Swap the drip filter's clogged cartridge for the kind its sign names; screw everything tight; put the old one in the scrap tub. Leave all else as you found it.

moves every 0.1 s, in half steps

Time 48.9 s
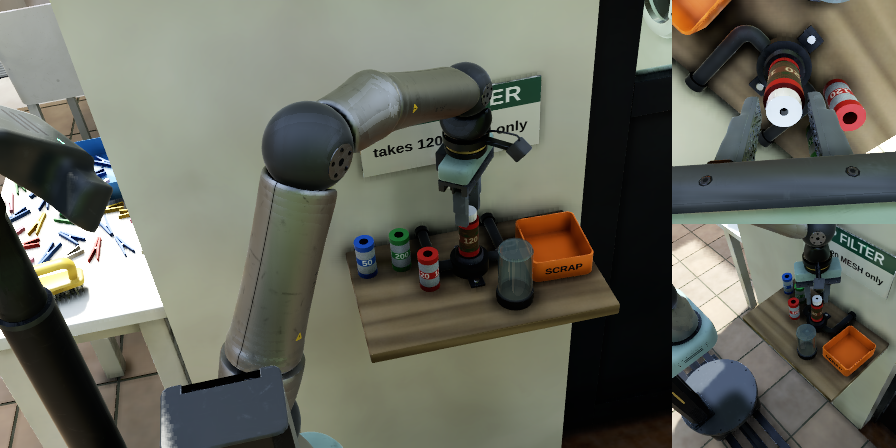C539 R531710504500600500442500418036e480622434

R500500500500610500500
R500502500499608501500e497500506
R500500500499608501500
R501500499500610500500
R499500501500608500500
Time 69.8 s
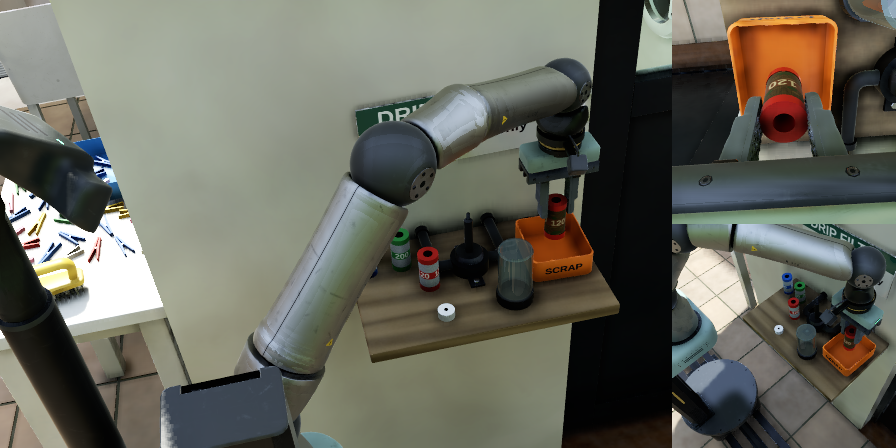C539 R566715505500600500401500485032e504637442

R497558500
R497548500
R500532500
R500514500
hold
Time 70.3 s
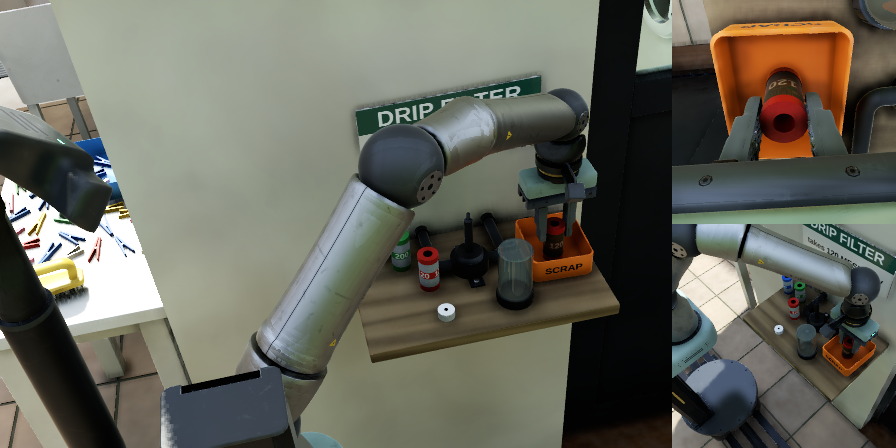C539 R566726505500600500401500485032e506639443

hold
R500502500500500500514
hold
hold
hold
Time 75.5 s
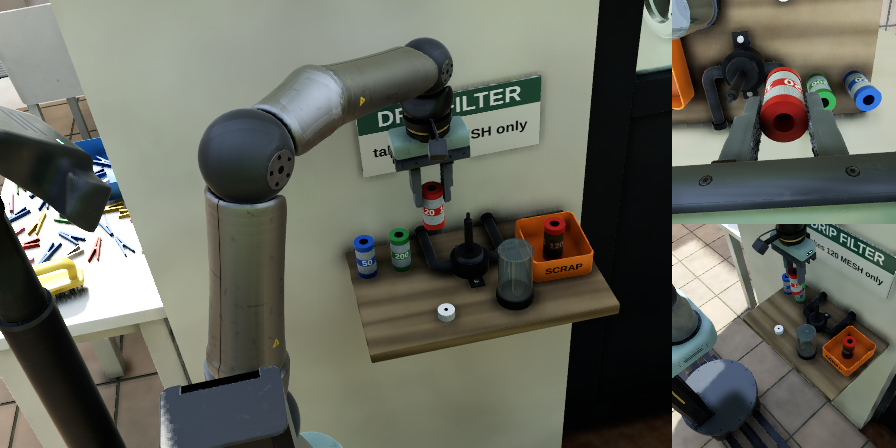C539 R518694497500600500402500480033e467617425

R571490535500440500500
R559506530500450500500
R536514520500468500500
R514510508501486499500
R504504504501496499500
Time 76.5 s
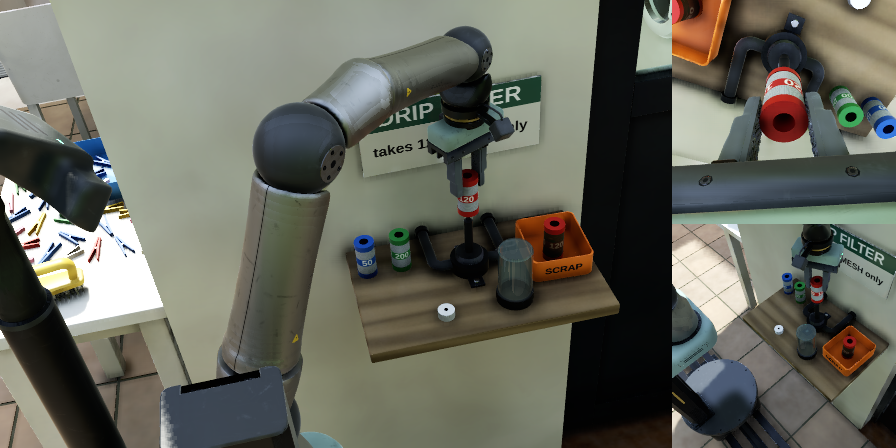C539 R531697504500600500417500445033e479621432

R500548500
R500548500e514506502
R500550500e517506502
R500550500
R499546501
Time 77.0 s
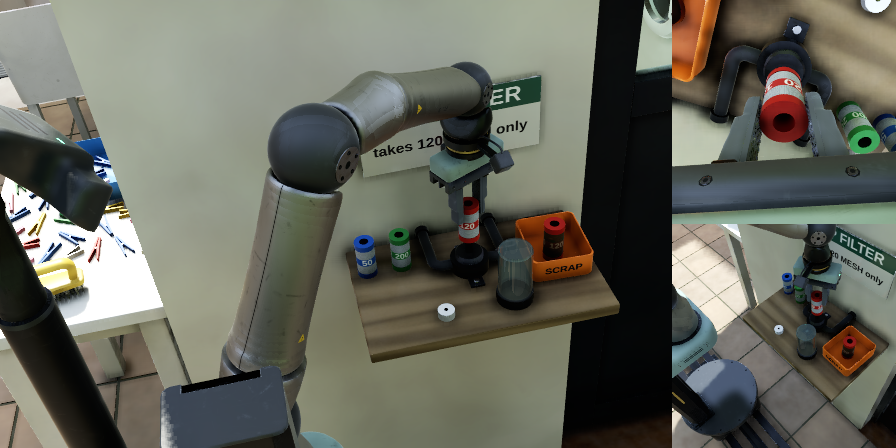C539 R531711504500600500417500445033e482622433

R500542500
R500534500
R499524499
R500512500
R500504500
hold
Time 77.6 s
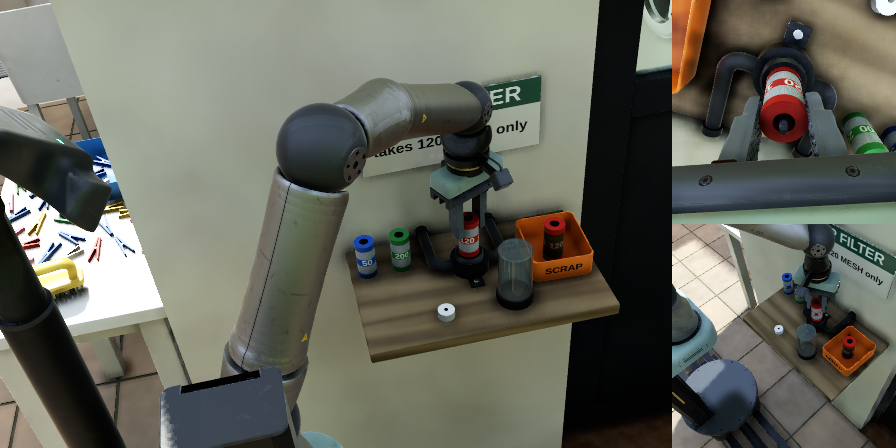C539 R531718504500600500417500445033e484624435

hold
R500504500500500500515
hold
hold
hold
R500484500
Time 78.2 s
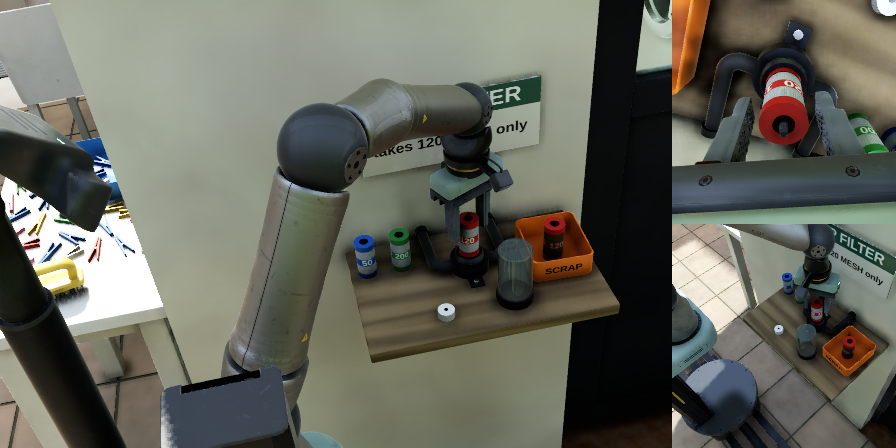C539 R531718504500600500417500445048e485624435

R500460500
R498444496500496500500
R494440486500488500500
R486452468500474500497
R476474446500456500500
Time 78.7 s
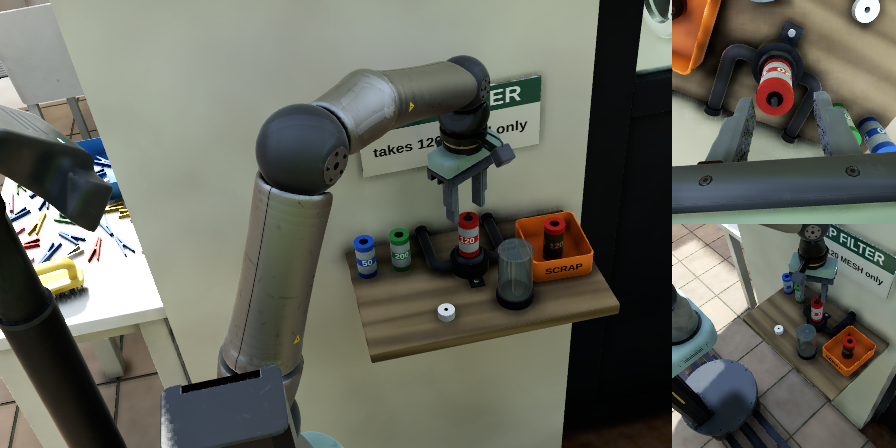C539 R529705500500600500423500436045e478620430

R467490429500442500500
R463498419500434500500
R463504419500434500500
R467514432500442500500
R478532453499458501500
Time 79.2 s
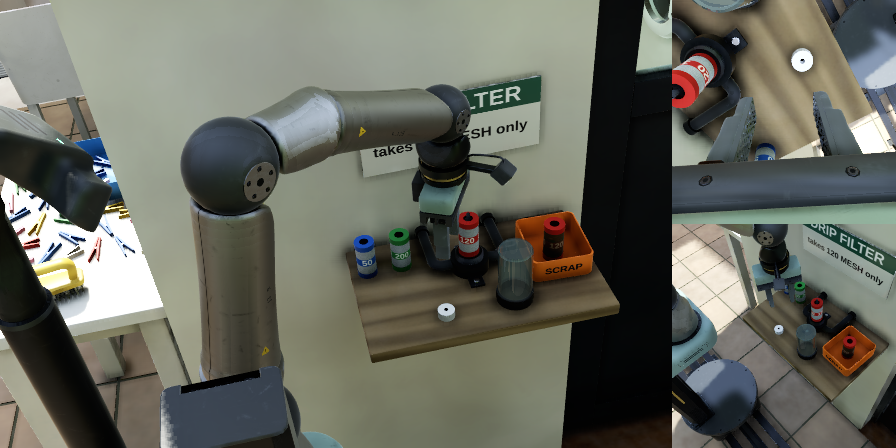C539 R520705480500600501471501404045e461615418

R490554475497478500500
R497570489500492500500
R497582497500498500500
R500576500
R500558503
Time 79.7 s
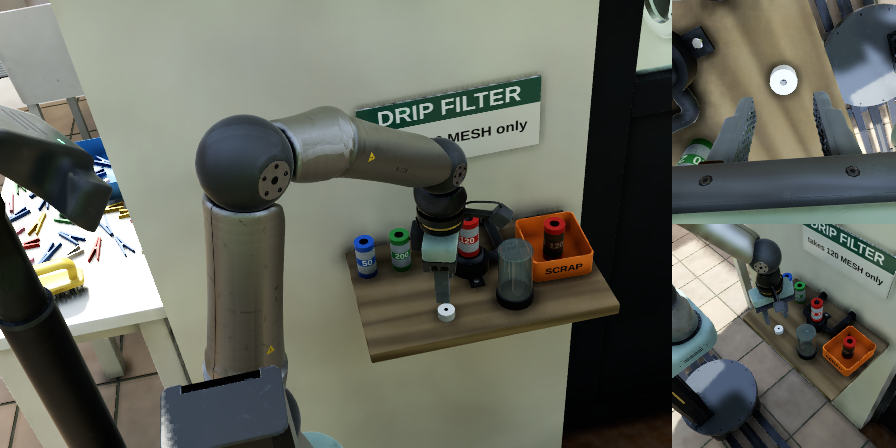C539 R518722476499600500481500402045e467616421

R500534500
hold
hold
hold
R500500500
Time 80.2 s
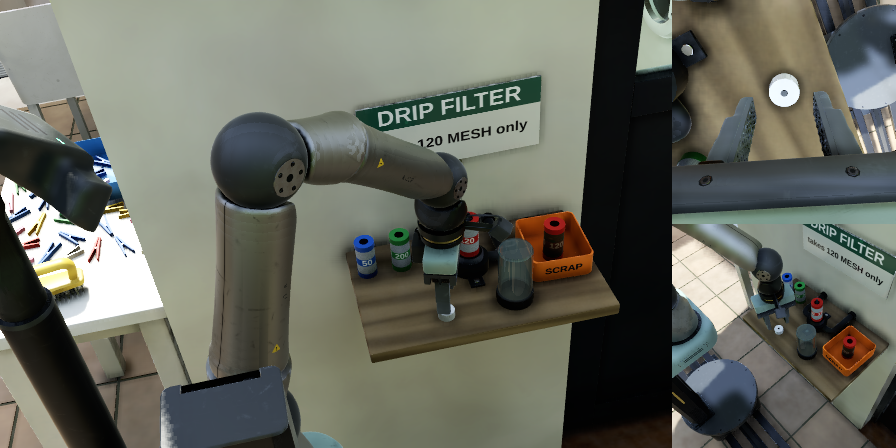C539 R519729476500600500481500402045e469617422

R500512500
R499532499
R499540501
R499534501
R500520500
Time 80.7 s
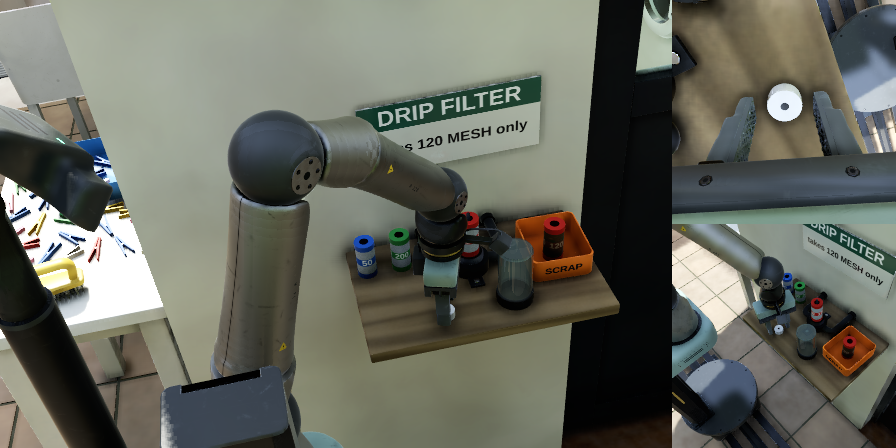C539 R518736476500600500481500402045e474618424

R500508500
hold
hold
hold
R500500500500500500460
R500500500500500500460
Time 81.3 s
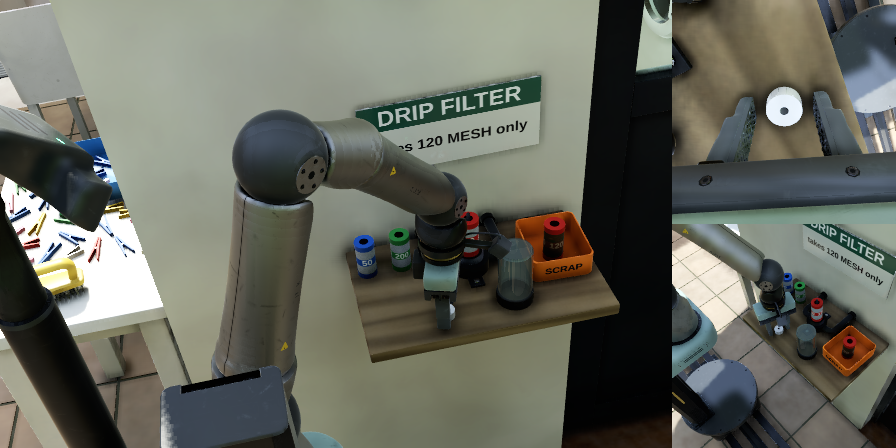C539 R518737476500600500481500402043e474618425

R500500500500500500460
R500500500500500500490
R500484500500500500490
R500458500500500500490
R500430500
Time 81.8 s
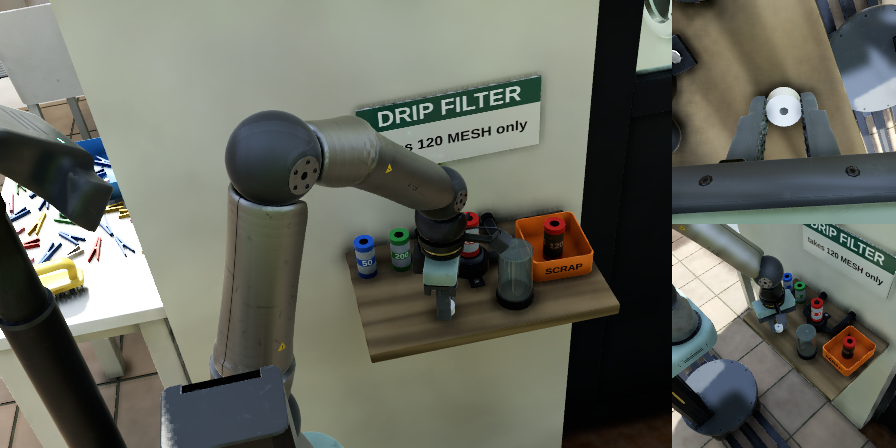C539 R518733476500600500481500402025e471617423

R501412499
R501408501500498500500
R502414504500496500500
R508430518500486500500
R519448539499472501500
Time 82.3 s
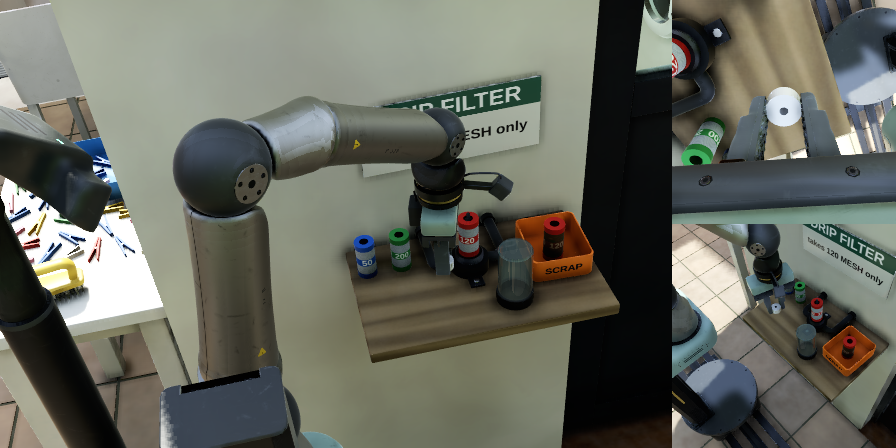C539 R519709478500600501486501401025e461615418

R529466560499458501500
R537478578500444500500e571516530
R539482585501438499500
R539484582503440500500
R530498565501454501500
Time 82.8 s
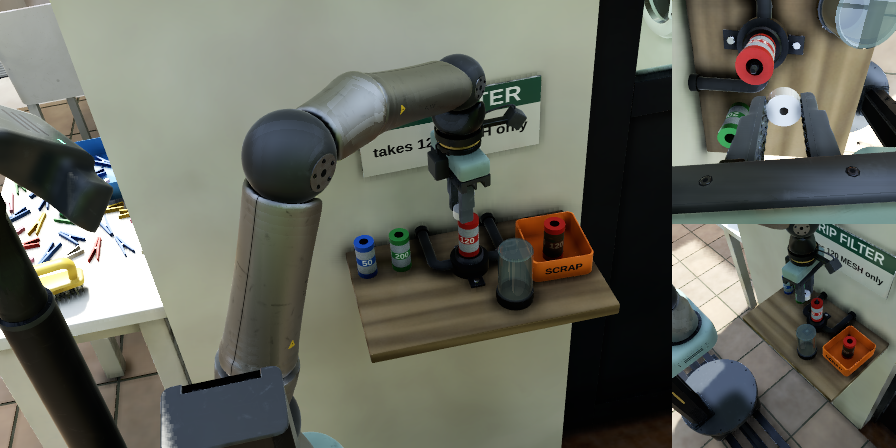C539 R529702498500600500536500407025e478620427

R519520539500472500500
R506524517501488499500
R502512504501496499500
hold
hold
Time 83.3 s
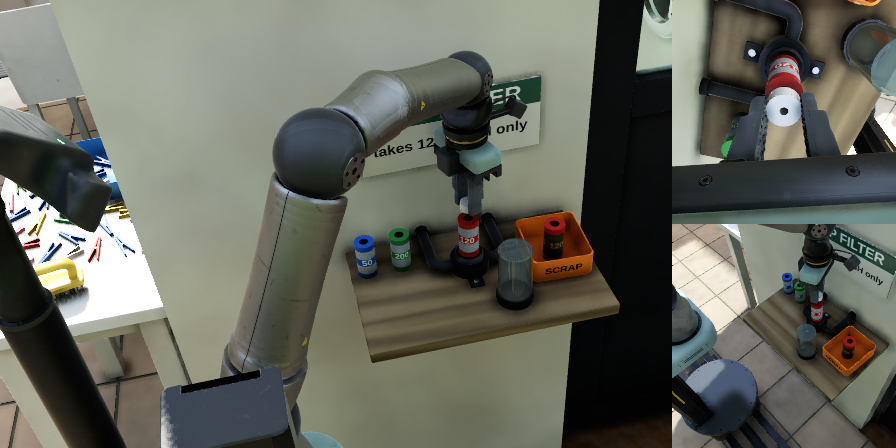C539 R531706504500600500549500413025e484623430

hold
R499510499
R497518500
R497518500
R500516500500508500500
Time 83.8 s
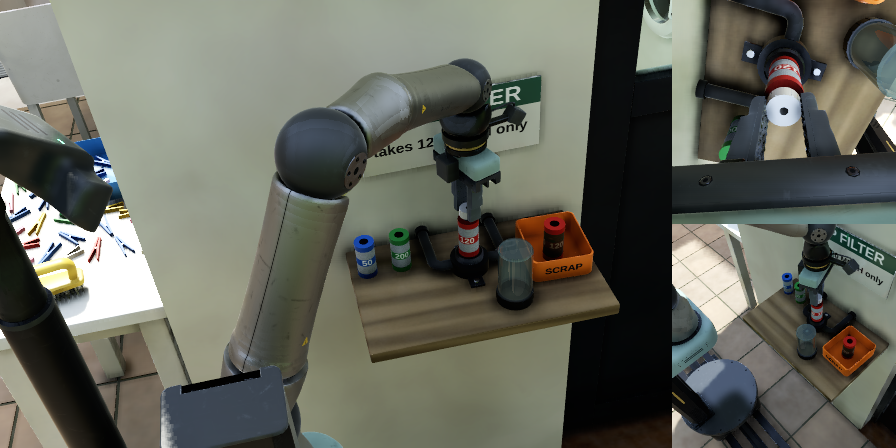C539 R531709504500600500548500412025e484623431

R500510500500550500500
R500504500500594500500
R500504500500612500500
R500504500500616500500
R500502500500616500500
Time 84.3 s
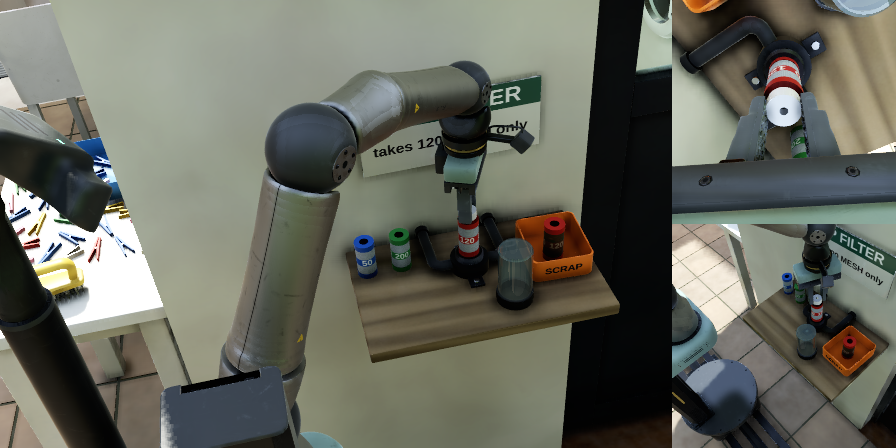C539 R531709504500600500470500404025e482622433

R500502500500616500500
R500502500500616500500
R500502500500616500500
R500502500499616501500
R500502500499616501500
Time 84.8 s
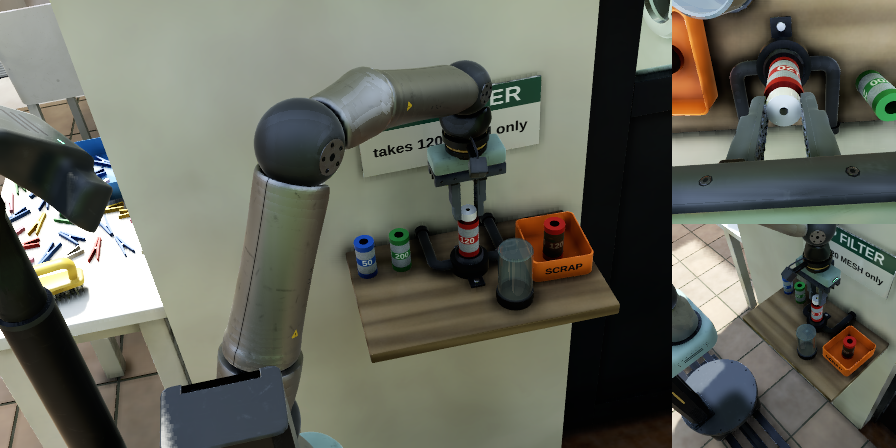C539 R531709504500600500401500484025e478622436

R500502500500616500500e496500504
R500502500500616500500
R500502500501616501500
R500502500500614500500
R500502500499614501500
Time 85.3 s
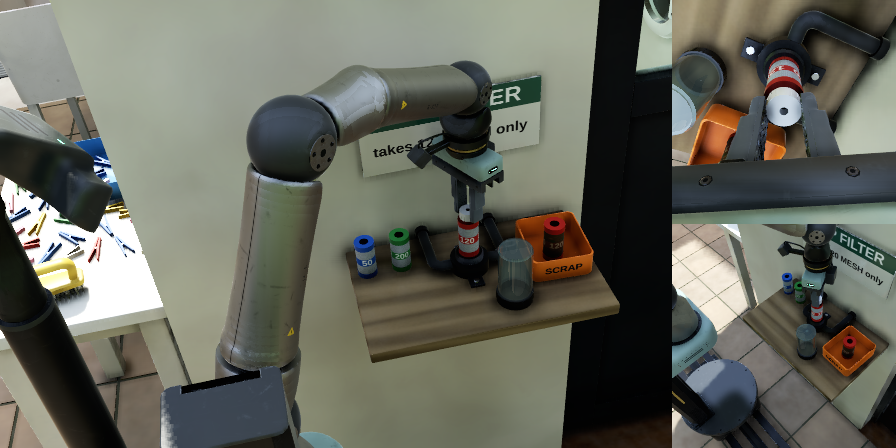C539 R531710504500600500441500581025e476622438

R500502500501616501500
R500502500500616500500
R500502500500606500500
R500502500501566501500
R500502500501524501500
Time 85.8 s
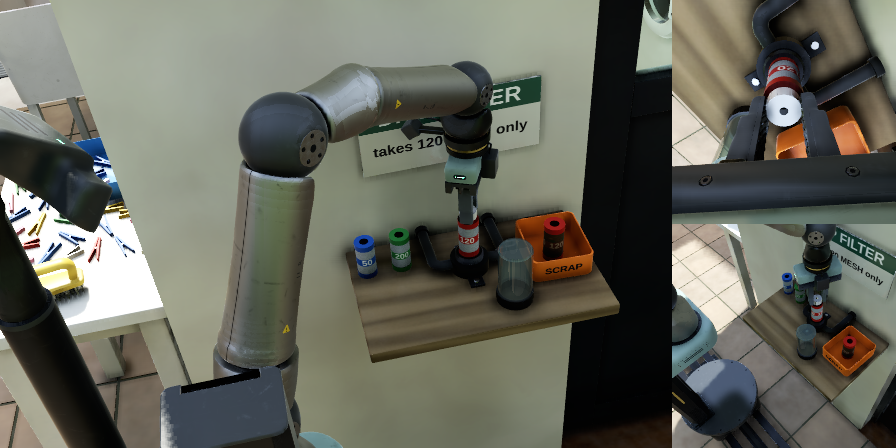C539 R531710504500600500533500595025e474622440

R500502500500504500500
hold
R500502500500498500512
hold
hold
